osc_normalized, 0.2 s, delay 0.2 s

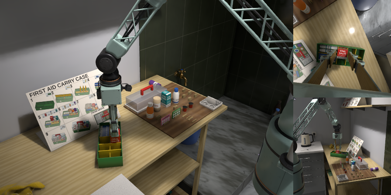R 638 506 129, 0 0 -100, -80 59 0, 54. Camera -123 1015 847, 62 -58 -52, -69 -73 0

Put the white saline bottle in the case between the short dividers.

[0.048, -0.312, 0.039, -0.009, 0.005, -0.035, 0.45]
